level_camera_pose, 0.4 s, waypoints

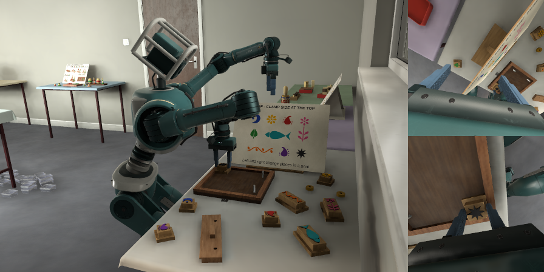R 59 534 1349, 0 100 0, -92 0 39, 46. L 300 256 1555, 0 100 0, -4 0 -100, 110. Base. Camera 580, -1 29 96, 100 4 0
R515633587500600500408500539046 L575564639500600500496500400110 B500500500

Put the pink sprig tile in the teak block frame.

R519623583499600499407500537052
